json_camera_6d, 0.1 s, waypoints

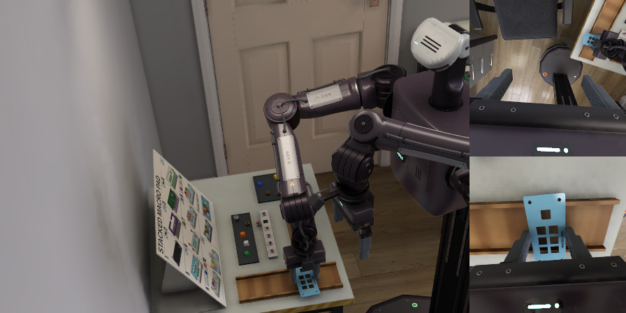R 203 346 1895, 10 76 65, 98 -19 7, 55. L 255 172 1448, 9 76 65, -33 -59 74, 110. Base. Camera 1532, -9 -76 -65
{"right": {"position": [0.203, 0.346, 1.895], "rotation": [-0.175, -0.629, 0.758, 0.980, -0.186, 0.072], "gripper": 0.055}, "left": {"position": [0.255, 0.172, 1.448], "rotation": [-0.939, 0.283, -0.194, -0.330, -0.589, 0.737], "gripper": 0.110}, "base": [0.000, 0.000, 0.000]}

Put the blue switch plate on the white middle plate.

{"right": {"position": [0.201, 0.335, 1.888], "rotation": [-0.174, -0.629, 0.757, 0.980, -0.182, 0.074], "gripper": 0.047}, "left": {"position": [0.255, 0.172, 1.448], "rotation": [-0.939, 0.282, -0.195, -0.330, -0.589, 0.738], "gripper": 0.110}, "base": [0.000, 0.000, 0.000]}
